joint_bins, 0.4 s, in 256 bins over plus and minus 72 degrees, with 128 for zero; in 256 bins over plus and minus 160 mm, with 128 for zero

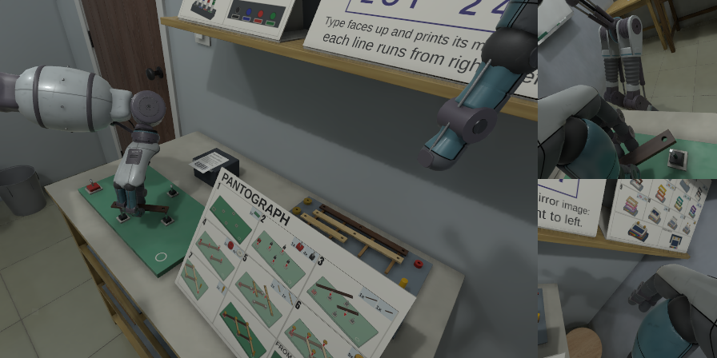R joints 149 38 -81 117 -92 115 -78, 591 -99 521, 0 -1 -100, 87 -50 0, 119, tips 21 -14 152, 30 130 154, 6 130 155. L joints 123 96 -109 110 117 -93 -113, 400 536 84, -1 4 -100, 59 81 2, 16, tips 22 -40 153, 34 -76 154, 9 -76 154. Torso joints 435. Base. Camera 334 -136 609, 48 66 -58, 83 -56 6

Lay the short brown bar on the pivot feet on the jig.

128 128 128 128 128 128 128 255 128 128 128 128 128 128 128 128 128 127 127 128 125 131 127 125 2 128 128 128 128 128 128 128 128 128 128 128 128 128
